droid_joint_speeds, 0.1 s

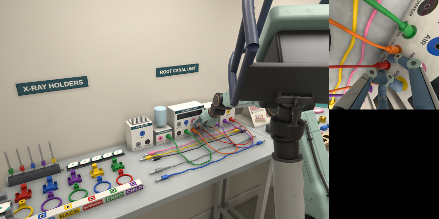R joints 10 9 91 15 29 -18, 646 -80 42, 62 -2 -78, 78 -2 62, 34, tips 0 29 102, 23 3 144, -22 5 144. Torso joints 20. Base. Camera -197 583 553, 83 -44 -36, -47 -88 -2

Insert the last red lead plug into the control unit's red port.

[0.00, 0.00, 0.00, 0.00, 0.00, 0.00, 0.77, 0.000, 0.000, 0.000, 0.000, 0.019, 0.011, 0.013, 0.008, 0.005, 0.000, 0.000, 0.000, 0.00]
